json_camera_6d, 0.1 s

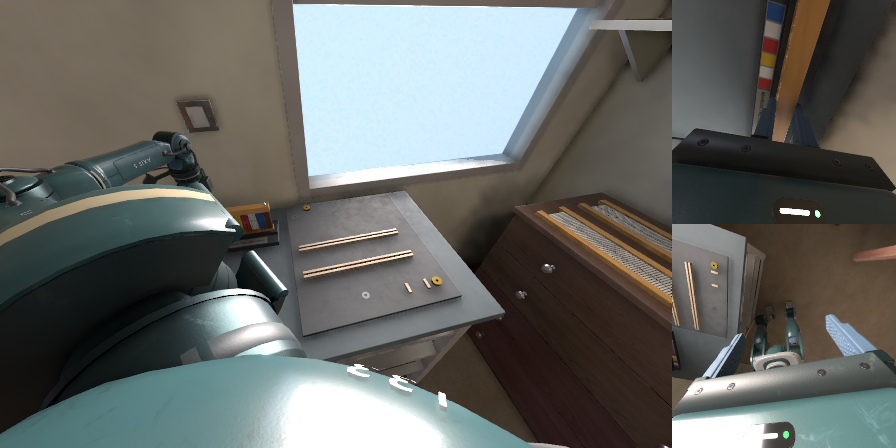R 363 25 98, 0 74 67, 68 49 -54, 110. L -392 -33 676, 0 75 67, -21 -65 73, 22. Base. Head 47 42. Camera 556, 0 -74 -67
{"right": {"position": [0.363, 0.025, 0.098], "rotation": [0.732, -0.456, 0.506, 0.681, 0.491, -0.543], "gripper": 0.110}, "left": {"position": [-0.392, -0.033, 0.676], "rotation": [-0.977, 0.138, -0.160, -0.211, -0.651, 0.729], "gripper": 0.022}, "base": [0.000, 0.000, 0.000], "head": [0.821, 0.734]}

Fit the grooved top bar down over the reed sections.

{"right": {"position": [0.363, 0.025, 0.098], "rotation": [0.732, -0.456, 0.506, 0.681, 0.491, -0.543], "gripper": 0.110}, "left": {"position": [-0.392, -0.033, 0.676], "rotation": [-0.977, 0.138, -0.160, -0.211, -0.651, 0.729], "gripper": 0.034}, "base": [0.000, 0.000, 0.000], "head": [0.820, 0.734]}
